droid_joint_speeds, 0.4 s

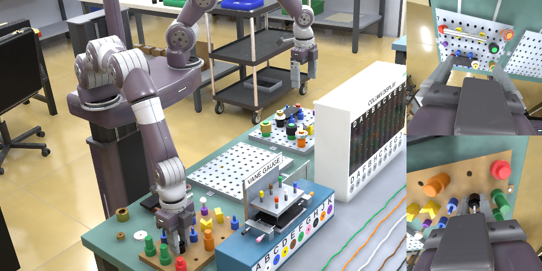R joints 18 61 15 74 0 30 -18, 503 -332 38, -1 0 -100, 0 -100 0, 27. L joints 34 35 4 103 0 38 -34, 403 423 216, 0 0 -100, 0 -100 0, 94. Torso joints 827. Base. Camera 1320 -1019 892, -63 63 -46, 74 67 -10

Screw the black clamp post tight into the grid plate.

[-0.01, -0.17, 0.01, 0.12, 0.00, 0.04, 0.01, 0.99, 0.00, 0.00, 0.00, 0.00, 0.00, 0.00, 0.00, 0.00, 0.000, 0.000, 0.000, 0.000]
